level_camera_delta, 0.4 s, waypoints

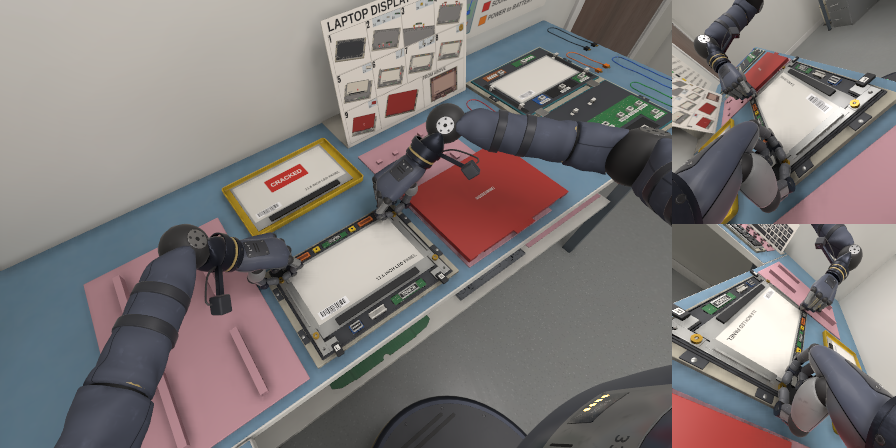R 91 632 467, -5 100 -3, -87 -6 -49, 1, tips 17 35 105, 18 56 108, 6 45 63, -10 43 56, -22 42 50. L -139 632 315, 5 100 3, -90 6 -43, 1, tips 18 -35 106, 19 -56 108, 7 -45 63, -10 -42 56, -22 -42 51. Base. Camera 634, -4 82 58, 100 5 0

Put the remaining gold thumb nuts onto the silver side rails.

R502502501501578500499t502506497i501493496m500500501r500500500l500500500 L502501499500579500499t500493497i501507496m500500500r500500501l500500500 B500500500
